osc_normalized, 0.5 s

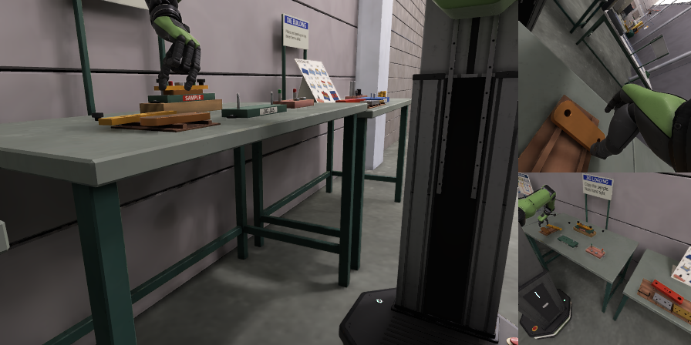R 454 -486 949, 35 -4 -94, 10 99 0, 45, tips 15 5 124, 15 87 126, 6 43 74, -10 40 66. Base. Camera 982 79 944, -80 -55 -24, -56 83 -2

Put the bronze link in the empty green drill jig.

[0.000, 0.000, -0.319, 0.000, 0.000, 0.000, 0.06, 0.000, 0.000, 0.000, 0.000, 0.000, 0.000, 0.000, 0.000, 0.000, 0.000, 0.000, 0.000, 0.000, 0.000, 0.000]
